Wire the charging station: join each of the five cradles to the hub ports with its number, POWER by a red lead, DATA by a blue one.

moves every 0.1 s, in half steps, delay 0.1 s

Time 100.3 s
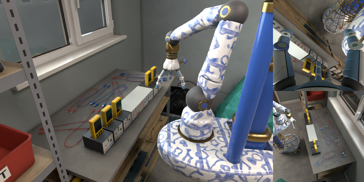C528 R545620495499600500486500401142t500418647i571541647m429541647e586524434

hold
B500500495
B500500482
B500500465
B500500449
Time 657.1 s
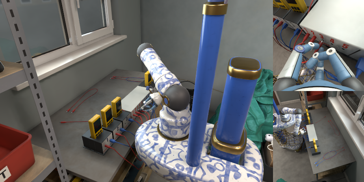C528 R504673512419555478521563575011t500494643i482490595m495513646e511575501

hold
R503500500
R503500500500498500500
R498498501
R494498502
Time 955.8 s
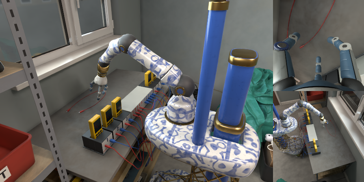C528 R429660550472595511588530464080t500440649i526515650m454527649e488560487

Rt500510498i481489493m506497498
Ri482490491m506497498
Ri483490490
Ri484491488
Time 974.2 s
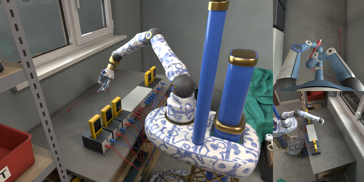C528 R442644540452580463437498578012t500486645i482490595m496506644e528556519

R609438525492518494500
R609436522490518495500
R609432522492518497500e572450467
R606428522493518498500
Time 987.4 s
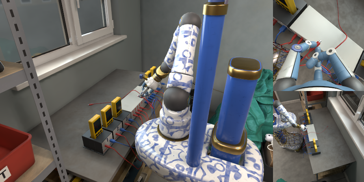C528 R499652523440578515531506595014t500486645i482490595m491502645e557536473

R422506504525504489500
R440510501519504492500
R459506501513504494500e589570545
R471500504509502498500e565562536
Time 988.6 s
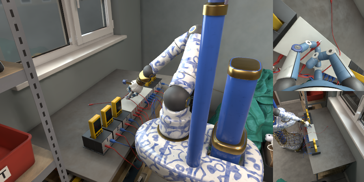C528 R483657524447579530533487594014t500486645i482490595m491502645e574554485

R500516500
hold
R500502500
hold
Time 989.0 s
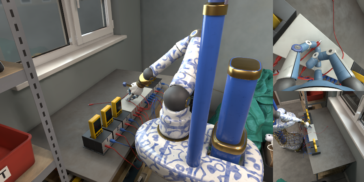C528 R483659524447579530533487594014t500486645i482490595m491502645e576558487

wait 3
R500502500
R500506500
R500508500
R500506500
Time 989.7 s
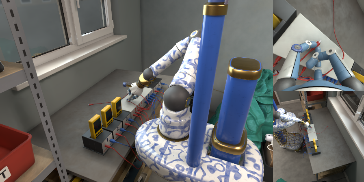C528 R483660524447579530533487594014t500486645i482490595m491502645e576559488

R502506499
R502506499
R500506500
R500506500
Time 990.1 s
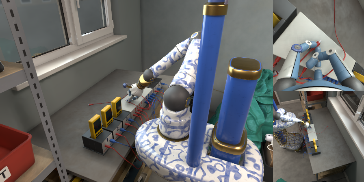C528 R483661524447579530533487594014t500486645i482490595m491502645e577561489

R500506500
R500500500
hold
hold
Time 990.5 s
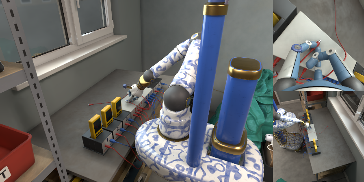C528 R483662524447579530533487594013t500486645i482490595m492503645e577561489

hold
hold
hold
Rt500499499m494504500
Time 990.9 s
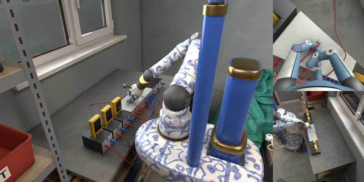C528 R483662524447579530533487594013t500486645i482490595m492503645e577561489

Rt500485500m492505500
R501500502t500487500m492506499
Rt500487500m492506499
Rt500487499m490508501
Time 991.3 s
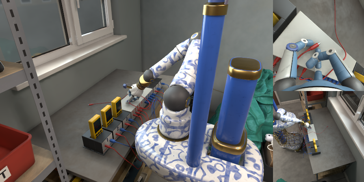C528 R483662524447579530533487594027t500473645i482490595m485508644e577561489

Rt500487498m486509503
Rm484509505
Rt500496499m487505505
Rm491500504
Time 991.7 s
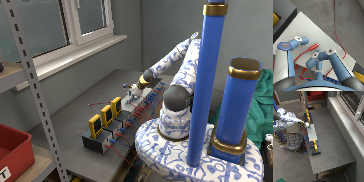C528 R483661524447579530533487594040t500460643i482490595m481513644e577561488

Rm494495504
Rm496491503
Rt500501500m497489502
Rm494490503
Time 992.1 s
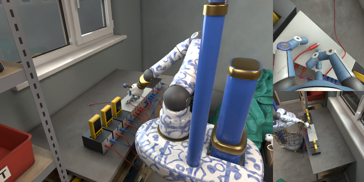C528 R483661525447579530533487593036t500460643i482490595m484507646e577560488

Rm491494503
Rm487501503
Rm486506502
Rm490507501
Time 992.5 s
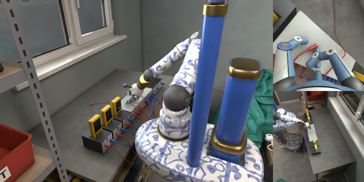C528 R483661524447579530533487594035t500461643i482490595m484505646e577560488

Rm491509500
R500502500m491512501
Rt500499500m489513503
Rm488511505
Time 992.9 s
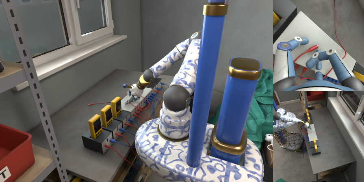C528 R483661524447579530533487594040t500461643i482490595m481514644e577561488

Rm492504504
R501498502m495495504
R501496502m497488503
R500496500t500501500m498483501
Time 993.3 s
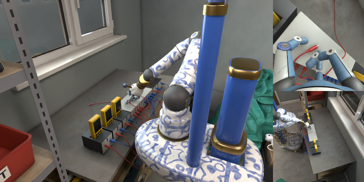C528 R483661524447579530533487594040t500460643i482490595m480513647e576559488

R500498500m499482499
Rm500489498
Rm502501498
Rm502515499
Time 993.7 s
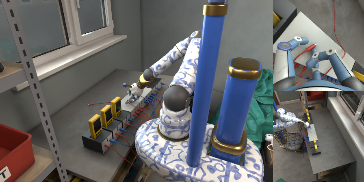C528 R483660524447579530533487594037t500461643i482490595m481497646e576559488

Rt500501499m502514500
Rt500502499m500509501
Rt500501498m510496500
Rm509495500
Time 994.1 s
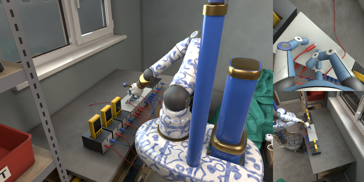C528 R483660524447579530533487594035t500463642i482490595m484510646e576559488

Rm510494499
Rm508495498
hold
hold
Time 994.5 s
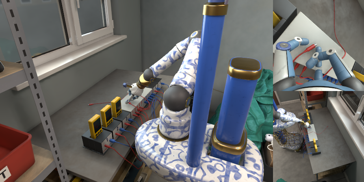C528 R483660524447579530533487594027t500463641i482490595m495503645e576559488

hold
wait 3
R500498497500510500500
R503496495500518500500
R508496493500526500500
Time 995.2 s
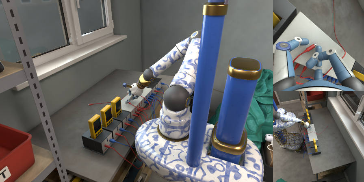C528 R483660524448579532537487592026t500463641i482490595m496502644e579562488

R506496492498532501500
R506494492498534501500
R506494492500534500500e499524514
R506494492500536500500e492522518
